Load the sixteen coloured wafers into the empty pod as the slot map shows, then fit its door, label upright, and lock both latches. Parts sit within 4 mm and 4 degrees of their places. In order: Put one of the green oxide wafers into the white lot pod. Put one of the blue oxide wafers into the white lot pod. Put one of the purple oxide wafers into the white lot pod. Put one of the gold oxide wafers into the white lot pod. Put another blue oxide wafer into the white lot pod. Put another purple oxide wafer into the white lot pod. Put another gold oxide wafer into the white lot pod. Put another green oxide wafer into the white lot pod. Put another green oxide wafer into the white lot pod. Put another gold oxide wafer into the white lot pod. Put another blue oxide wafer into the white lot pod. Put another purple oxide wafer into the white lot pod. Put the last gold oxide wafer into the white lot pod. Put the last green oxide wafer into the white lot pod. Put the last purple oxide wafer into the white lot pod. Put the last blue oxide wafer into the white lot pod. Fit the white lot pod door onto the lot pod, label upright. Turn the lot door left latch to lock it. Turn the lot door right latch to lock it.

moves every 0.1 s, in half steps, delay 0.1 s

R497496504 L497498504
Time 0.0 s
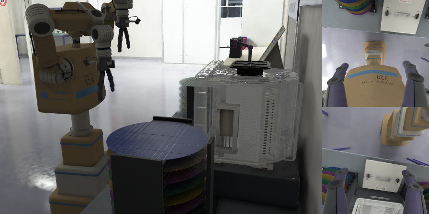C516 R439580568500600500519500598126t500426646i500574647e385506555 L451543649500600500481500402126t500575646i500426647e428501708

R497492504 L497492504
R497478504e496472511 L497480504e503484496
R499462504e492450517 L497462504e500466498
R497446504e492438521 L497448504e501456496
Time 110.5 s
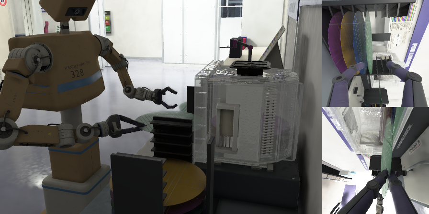C516 R474605556587495548504600502000t500524643i500535658e362596500 L516620686585500447500400501054t500536646i500465647e430576744

hold
R498496500502500498500
hold
hold
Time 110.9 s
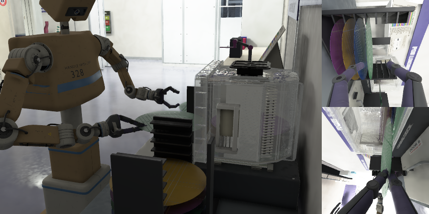C516 R474605556587495548504600503000t500524643i500535658e362596500 L517620686586500449500400500054t500536646i500465647e430577744

hold
R496498497
R497498495500500498500 L496498497
hold
R496498497
hold
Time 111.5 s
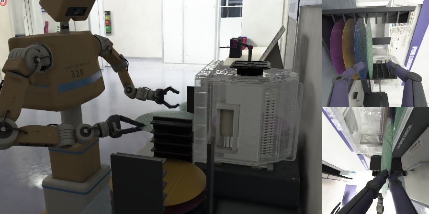C516 R474605555587495548505600503000t500524643i500535658e362596500 L517620686586500449500400500054t500536646i500465647e430577744

hold
R495496505500504498500
R496496511499508496500
R503496517499512496500
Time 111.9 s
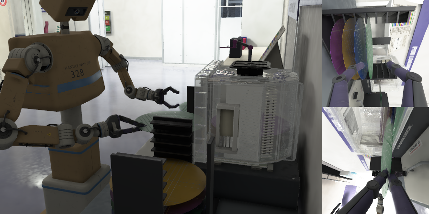C516 R474605556589494546506600502000t500524642i500535658e361597501 L517620686586500449500400500054t500536646i500465647e430577744

R515496517500516498500
R530496521500522500500 L498496500
R542496523500526500500e533544560
R552496525500528498500
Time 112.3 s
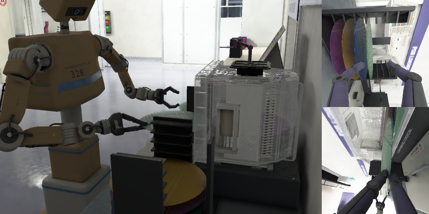C516 R480605560594494533506600501000t500524642i500535658e365604510 L517620686586500449500400500054t500536646i500465647e430577744

R556496524502530498500
R559494520502532498500
R560494516500530500500
R563494509500524500500
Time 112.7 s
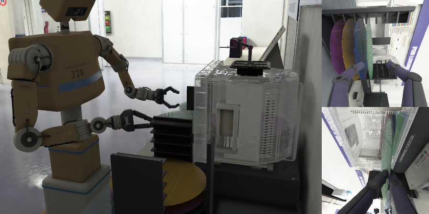C516 R493605564599494513507600500000t500524642i500535658e374612528 L517620686586500449500400500054t500536646i500465647e430577744

R568494498500520500500t500537459e569504551
R570494488e573492521
R561494482500506498500e563486501
R551496480e553484491
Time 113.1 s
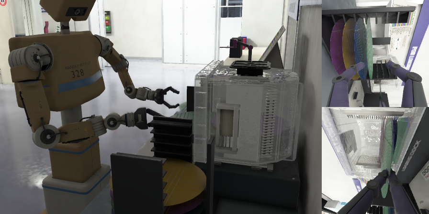C516 R507604563600493504507600499000t500524642i500535658e388612533 L517620686586500449500400500054t500536646i500465647e430577744

R538496483e544484487
R520496490500500500500e527488487
hold
hold
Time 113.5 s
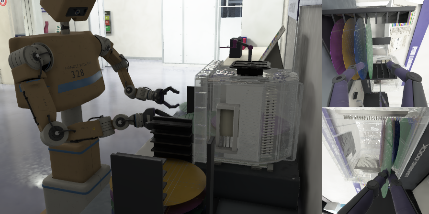C516 R513604561600494503506600499000t500524642i500535658e393609531 L517620686586500449500400500054t500536646i500465647e430577744

hold
hold
R497498495 L510496492
R498500491 L522496482
R502500492 L533496476
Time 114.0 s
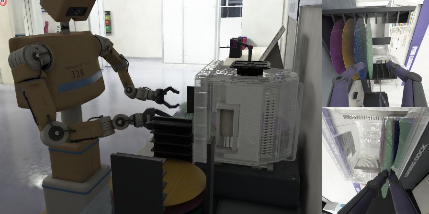C516 R512604560600494503506600499000t500524642i500535658e393609531 L518620685586500449500400501054t500536646i500465647e431578743

R505498495 L538496475
R509496494 L537496477
R514496493 L529496479
R518496491 L515496487
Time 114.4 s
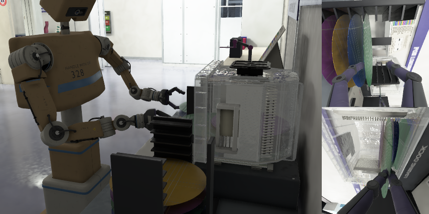C516 R514605559600494503506600499000t500524642i500535658e395609531 L526620681586500449500400501054t500536646i500465647e434582740

R520496492
R520496490
R522496490 L498496500i500499500
R531496486
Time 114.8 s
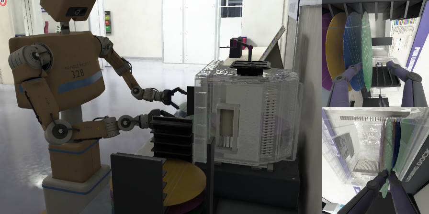C516 R519605557600494503506600499000t500524642i500535658e399607531 L528620680586500449500400500053t500536646i500466647e435582740

R542496482 Li500498500
R549498480
R551498480
R544498483
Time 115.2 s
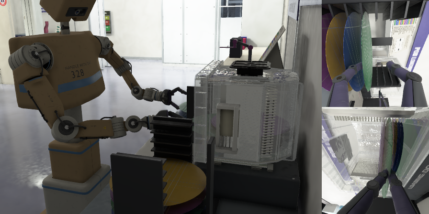C516 R528605554600493503507600499000t500524642i500535658e407603533 L528620680586500449500400500054t500536646i500466647e435582740

R533498486 Li500498500
R516496491
hold
Li500498500
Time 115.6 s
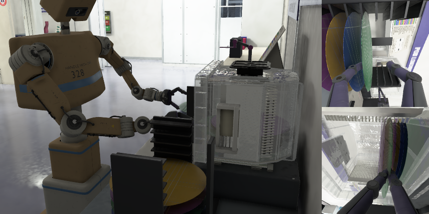C516 R535605552600494503507600499000t500524642i500535658e411600534 L528620680586500449500400500054t500536646i500465647e435582740

hold
R496498499
hold
Rt500508495i500480499 Li500498500
Rt500483508i500496500
Rt500450514i500516497
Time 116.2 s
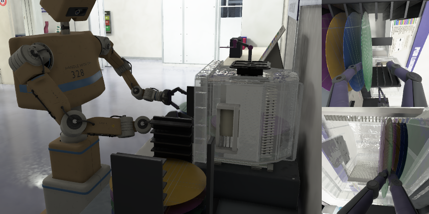C516 R535605552600494503507600499000t500521644i500536658e411600534 L528620680586500449500400500054t500536646i500465647e435582740

Rt500421509i500531493
Rt500421496i500534491 Li500498500
Rt500454492
Ri500515494
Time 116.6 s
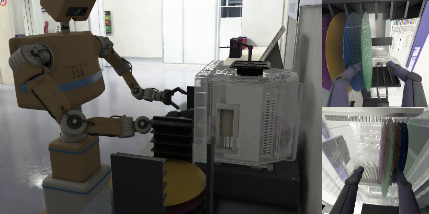C516 R535605552600493503507600499107t500439652i500563652e411600534 L528620680586500449500400500054t500536646i500465647e435582740

Rt500491496
hold
Lt500496501i500502501
Lt500480503i500508505
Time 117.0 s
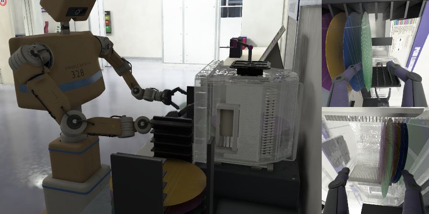C516 R535605552600493503507600499126t500426647i500574647e411600534 L528620680586500449500400500053t500535646i500465647e435582740

Lt500458501i500513508
Lt500442491i500520507
Lt500445481i500518504
hold
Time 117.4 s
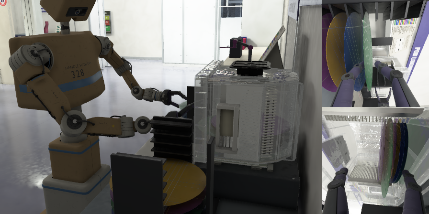C516 R535605552600493503507600499126t500425646i500574647e411600534 L528620680586500449500400500000t500483645i500471657e435582740

Lt500476484i500516499
Li500521499
Lt500480485i500524498
R492494509 Lt500477483i500526498
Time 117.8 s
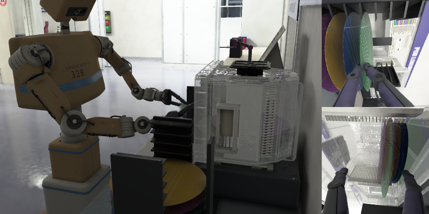C516 R535605552600493503507600499126t500425646i500574647e411600534 L528619680586500449500400501000t500479644i500467658e435582740

R481492525 Lt500474480i500527497
R469490543502498500500 Lt500473479i500530497
R460486555 Lt500472477i500533496
R460484555500498500500e485510505 Lt500471476i500536495
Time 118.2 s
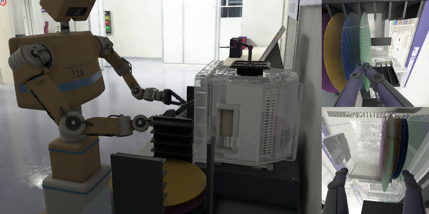C516 R531604558600494504506600500126t500425646i500574647e408603536 L528619680586499449499400501000t500478643i500465658e435582740

R466482544500498500500 Lt500469473i500539494
R480476527 L494498501502500500500t500468472i500542493
R491464512500498500500 L485488503500502498500t500468471i500545491
R499458504500496500500 L474482509497504495500t500467470i500548490
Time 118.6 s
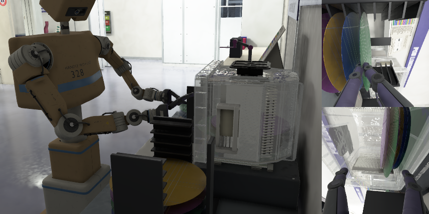C516 R526599566600494505506600500126t500425646i500574647e406604535 L527618680586498449498400501000t500477643i500465658e434582740

R507464495 L464478515497504495500t500467469i500551488
R518476490 L455482519499506496500t500467468i500555487
R536486483 L448488526500508498500i500559485
R549494481 L440494535498514498500t500467467i500560484
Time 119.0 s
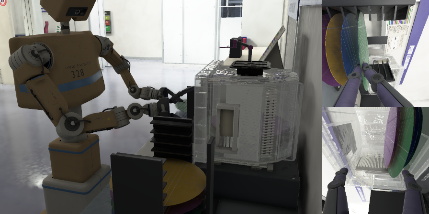C516 R530595565600494507506600500126t500425646i500574647e410601534 L519616684584496445496400502000t500475642i500463658e431577744

R555496479 L430496545498520498500t500467466i500561483
R549498480 L424496550498526498500i500562482
R536496483 L422496553498534498500t500467465
R521496488502500502500 L423496545498538498500t500466464
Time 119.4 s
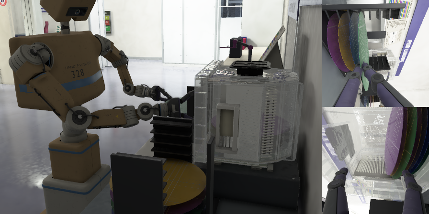C516 R540594562600494507506600500126t500425646i500574647e418596536 L506616693575496434497400503000t500475642i500464658e429569748

L428496532498540498500t500466463
R490500498t500512500i500488500 L428496514498540498500t500465462
R470504498500498500500 L430496494498540498500
R445508497500496502500t500510499i500490499 L431494469498542498500t500465461
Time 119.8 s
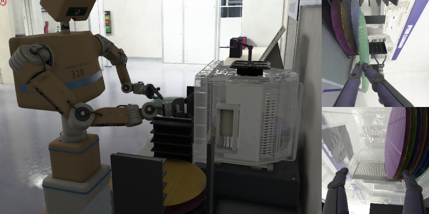C516 R540595561600495507505600501119t500432647i500567648e417596535 L491616698555496416498400504000t500475642i500464658e427568749

R421512496500494502500t500507499i500491499 L434490444498542498500
R403516496500494502500t500506499i500490499 L443482421498538498500
R393520496499492504500t500506500i500489500 L454474405498532498500
R386524491499492504500t500506500i500488500 L467466393500526498500
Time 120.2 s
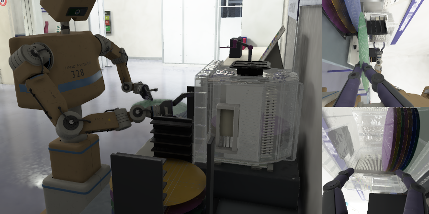C516 R521599561599498511502600500093t500443646i500553646e402603525 L478613683529495404499400505000t500475642i500464658e432563749

R385524482500492502500t500507500i500488500 L478462387500520498500
R388526471500490500500t500507500i500488500 L489458387500516498500
R394526462500490500500t500508500i500489500 L498456389500512500500
R398528452500492500500t500508500i500495500 L507454389
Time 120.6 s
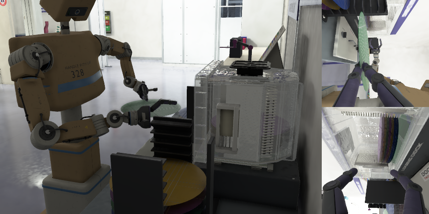C516 R502604557599500517500600500073t500451646i500541647e383604512 L475607663519494402499400506000t500475642i500464658e438558749

R399530444500492500500t500508500i500496500 L515454389
R403530437500492498500t500508500 L521456390
R406528432500494498500t500504500 L529458390502498498500
R409526428t500505500 L533462390502492498500
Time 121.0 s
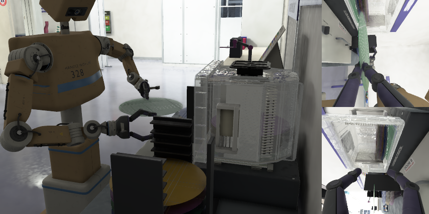C516 R482610545598501522499600500058t500461646i500536647e364597500 L478599641517494402499400506000t500475642i500464658e440566746

R412524423500500498500t500503500i500494499 L537464391500488498500
R417522416500504498500i500499500 L540470394500480500500
R423518409500508498500 L545478391500472500500
R429514408500512498500 L545486399500466500500
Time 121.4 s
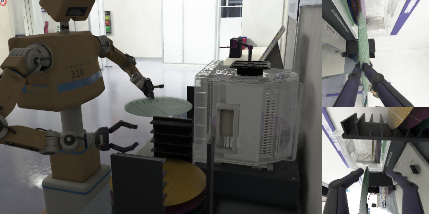C516 R465615529598500521499600500052t500464646i500533646e351586493 L487593619527495404499400505000t500475642i500463658e445584734

R434512405498516498500 L542492407500462500500
R437512401498518498500i500501500 L539494418500460500500
R439510402500518498500 L535494428500458500500
R448508404500520500500 L536494434500460500500
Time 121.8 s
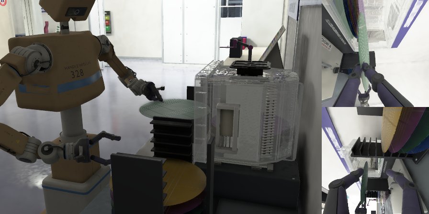C516 R450618507600500509500600500054t500464646i500535647e344577490 L497592599554495416497400505000t500475642i500464658e444602712

R460506406498520500500 L537496438500462500500
R476504409498520498500 L547496440500464500500
R490500412500522498500 L557496442500468500500
R501498425500520500500 L563496450500476500500e521500400
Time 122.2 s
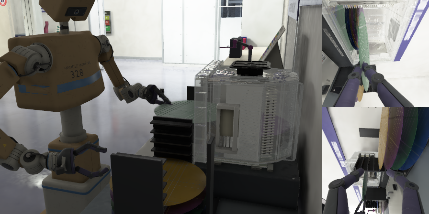C516 R445620490600500498500600500054t500464646i500535647e342575489 L506593589571495429497400503000t500475642i500464658e440611688

R506496442500516500500 L567496463498486500500e548482436
R503496464498512500500 L564494474
R501496484 L555492483
L535492489
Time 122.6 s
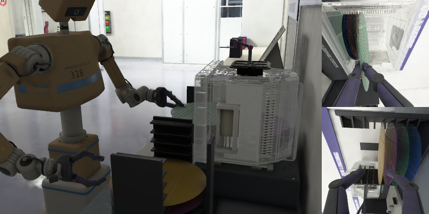C516 R446620479599500488500600500054t500464646i500535647e343576489 L519593582576495436496400503000t500475642i500464658e448607679

L516494493500500498500
hold
hold
hold
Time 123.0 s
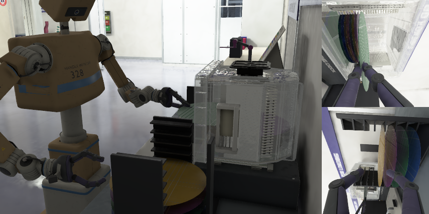C516 R446620479599500488500600500054t500464646i500535647e343576489 L523592580576495436496400503000t500475642i500463658e450607677

hold
L499496504
R499496506 L499496506
hold
R499496506 L499496506
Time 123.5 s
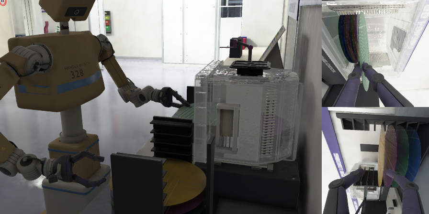C516 R446620479599500488500600500054t500464646i500535647e343576490 L523592581577495436496400503000t500475642i500463658e450607678

hold
hold
R514496501 L500492502
R529494500 L502490502
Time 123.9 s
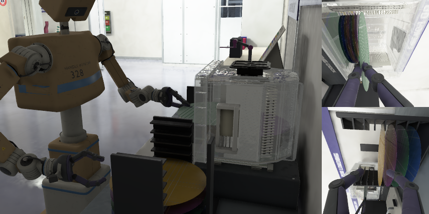C516 R447620479599500488500600500054t500464646i500535647e343576490 L523592581577495436496400503000t500475642i500463658e450606678

R541494498 L504490503
R546496497 L506494501
R544496497 L510496500
R535496497 L515496497
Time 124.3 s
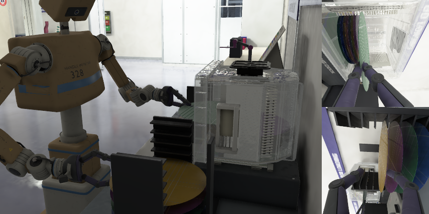C516 R456620478599499488500600500054t500464646i500535647e347580490 L524591580577495436496400503000t500475642i500463658e451606677

R520496500 L521496496
L526496495
L533498490
L541500488498500498500
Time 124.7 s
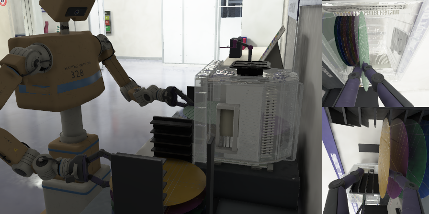C516 R459620478599500488500600500054t500464646i500534647e349581490 L530591578576495436496400503000t500475642i500463658e454604675

L548500485496500497500
Ri500501500 L552500486
L543498488
L532498492
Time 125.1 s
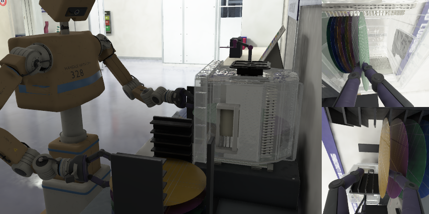C516 R459620478599500488500600500054t500464646i500534647e349581490 L540592575576493436495400505000t500475642i500464658e458600669

L517498497
hold
hold
Ri500502500
Lt500488491i500524498
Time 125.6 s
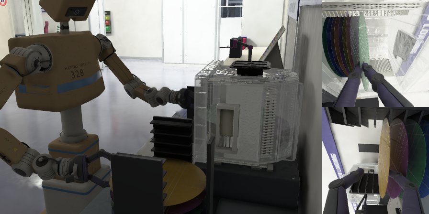C516 R459620478599500488500600500054t500464646i500534647e349581490 L542592574576493436495400504000t500475642i500463658e460598668

Lt500502501i500515499
Lt500533513i500493499
Lt500564513i500475494
Lt500588500i500466492
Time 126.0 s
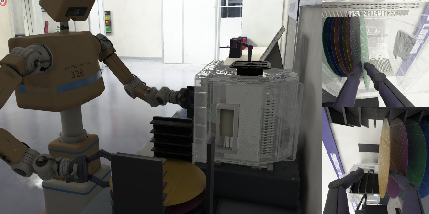C516 R459620478599500488500600500054t500464646i500535647e349581490 L542592574576493436495400504033t500507655i500458657e460598668

Li500468490
hold
Lt500513495
Lt500506497
